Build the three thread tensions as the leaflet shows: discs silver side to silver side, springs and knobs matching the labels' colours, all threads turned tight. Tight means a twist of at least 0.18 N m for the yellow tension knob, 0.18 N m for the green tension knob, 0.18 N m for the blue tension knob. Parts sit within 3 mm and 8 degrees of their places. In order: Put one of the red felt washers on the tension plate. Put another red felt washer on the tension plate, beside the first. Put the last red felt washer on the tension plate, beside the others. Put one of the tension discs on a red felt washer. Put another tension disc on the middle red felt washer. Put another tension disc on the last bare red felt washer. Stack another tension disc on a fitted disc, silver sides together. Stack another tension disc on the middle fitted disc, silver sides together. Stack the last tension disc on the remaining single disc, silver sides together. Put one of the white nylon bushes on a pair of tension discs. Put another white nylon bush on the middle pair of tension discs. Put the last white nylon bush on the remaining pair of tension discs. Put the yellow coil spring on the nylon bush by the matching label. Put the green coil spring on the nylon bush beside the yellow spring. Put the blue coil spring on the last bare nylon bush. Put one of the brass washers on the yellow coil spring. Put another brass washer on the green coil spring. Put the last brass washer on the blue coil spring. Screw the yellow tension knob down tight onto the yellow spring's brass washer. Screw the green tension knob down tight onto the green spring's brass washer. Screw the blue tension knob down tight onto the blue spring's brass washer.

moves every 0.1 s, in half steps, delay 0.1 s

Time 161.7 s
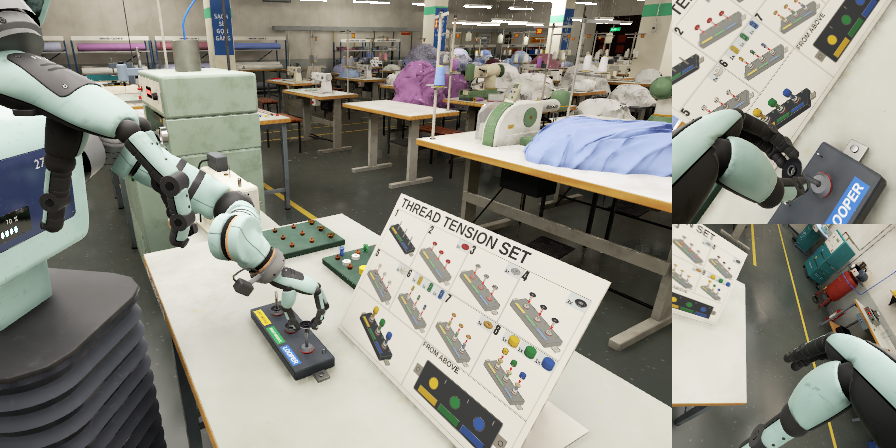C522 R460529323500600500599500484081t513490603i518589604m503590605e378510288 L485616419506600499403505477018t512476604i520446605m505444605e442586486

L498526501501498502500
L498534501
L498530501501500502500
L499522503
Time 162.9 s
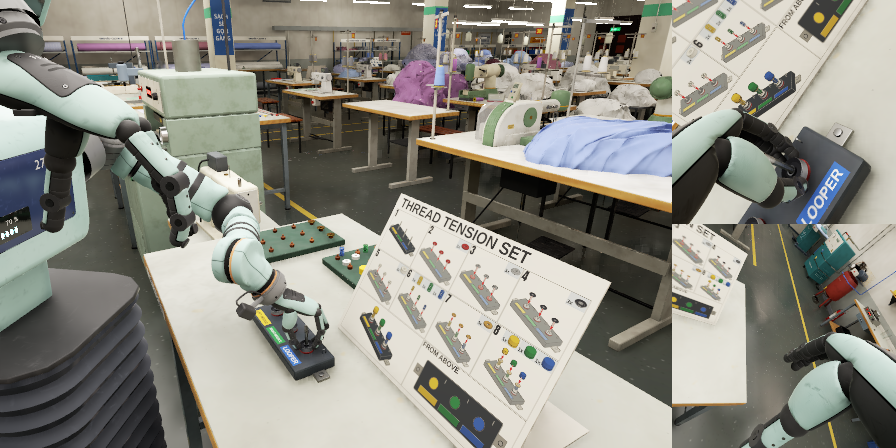C522 R460529323500600500599500484081t513490603i518589604m503590605e378511288 L485626419504600500403504477018t512477604i520446605m505444605e441587486

L498496501500502500500t500501500i500499500m500499500
L498494501t500501500i500498500m500498500
L498492501499502498500t500502500i500498499m500497500
L498488501t500503500i500497500m500497500
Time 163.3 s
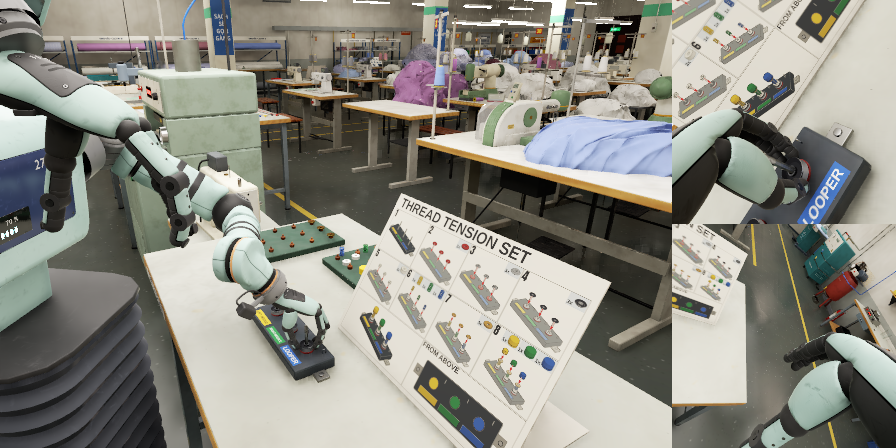C522 R461529323500600500599500484081t513490603i518589604m503590605e378511288 L485625419504600500402504478022t513478604i520444605m505442605e441587487

L497478502t500505500i500493500m500495500
L498462504i500494500m500497500
L497444517500502500500
L497434534501504502500
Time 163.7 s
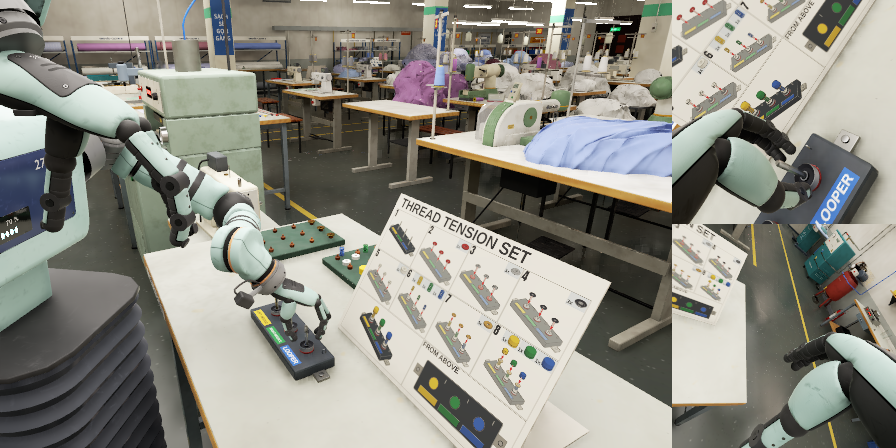C522 R461529322500600500599500484081t513490603i518589604m503590605e378511288 L485618420505600500402504479032t513483604i520438605m505438605e441586488

L496452566501506502500e500476563
L497474594500510500500
L500488609500510500500
L504494611501510502500
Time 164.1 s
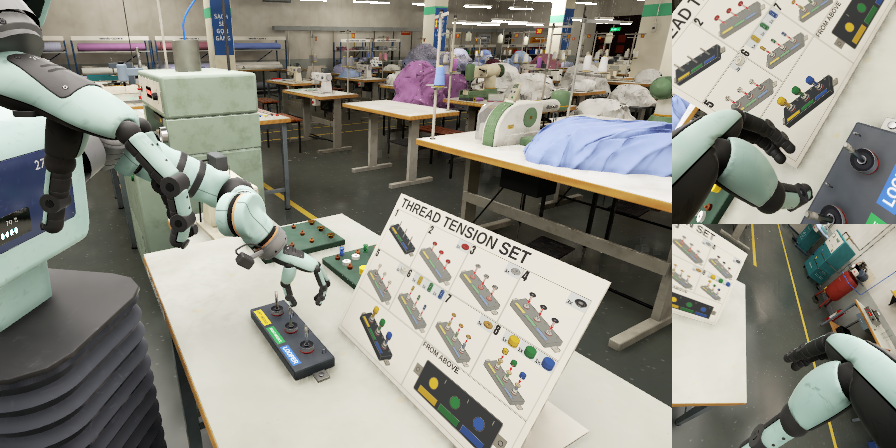C522 R461529323500600500599500484081t513490603i518589604m503590605e378511288 L485611438504600499401504485032t513483604i520438605m505438605e438581506

L509496608501510502500
L512498606501508502500
L515498604500508500500
L520498603500510500500
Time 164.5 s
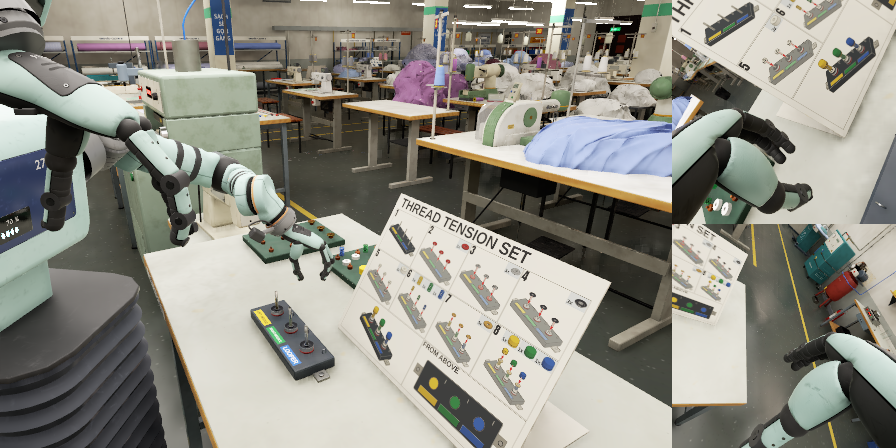C522 R460529323500600500599500484081t513490603i518589604m503590605e378511288 L487611462504600500400504493032t513483604i520438605m505438605e427572526

L524498602501510502500
L530496601500510500500
L535498600500510500500
L538500598500508500500
